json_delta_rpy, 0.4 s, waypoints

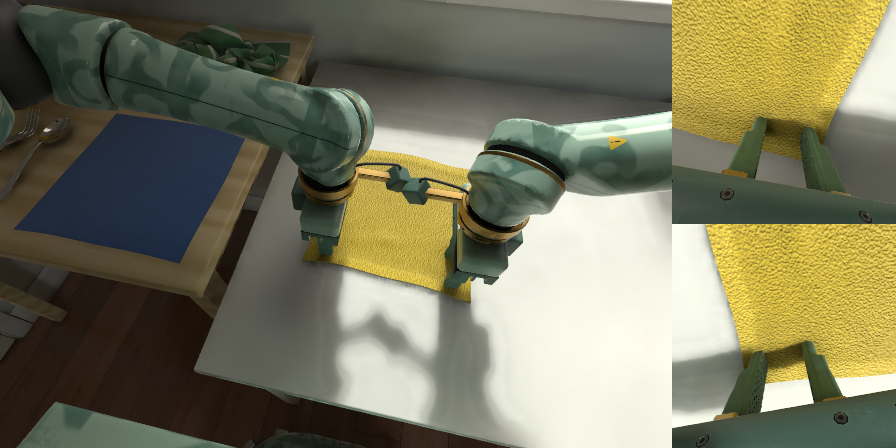R 448 -112 16, 0 0 -100, 100 0 0, 36. L 462 75 16, 0 1 -100, -100 0 0, 34. Base. Head 12 57. Camera 214 14 447, 53 11 -84, 20 -98 0

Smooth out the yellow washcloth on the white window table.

{"right": {"position": {"x": -1.4, "y": -2.1, "z": 5.9}, "rotation": {"roll": -0.3, "pitch": 0.3, "yaw": 0.0}}, "left": {"position": {"x": -1.8, "y": -1.3, "z": 5.4}, "rotation": {"roll": 0.0, "pitch": 0.3, "yaw": 0.0}}, "base": {"forward": 0.0, "left": 0.1, "turn_left": 0.0}}
